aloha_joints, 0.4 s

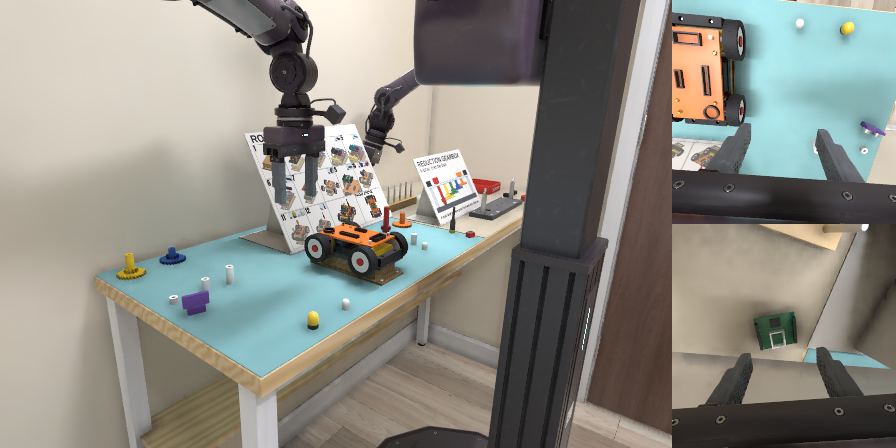R joints 78 49 -114 61 -41 18 91, 577 -363 74, 18 25 -95, -35 92 17, 66. L joints 73 66 -94 136 -81 -19 159, 294 221 182, 0 0 -100, 0 100 0, 67. Torso joints 853. Base. Camera -263 778 364, 61 -74 -29, -77 -64 1
[1.279, 1.147, -1.643, 2.370, -1.418, -0.331, 2.774, 0.61, 1.357, 0.852, -1.998, 1.072, -0.715, 0.322, 1.586, 0.60, 0.853, 0.000, 0.000, 0.000]

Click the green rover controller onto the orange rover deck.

[1.279, 1.147, -1.643, 2.370, -1.418, -0.330, 2.774, 0.61, 1.326, 0.819, -2.000, 1.019, -0.696, 0.342, 1.569, 0.56, 0.853, 0.000, 0.000, 0.000]
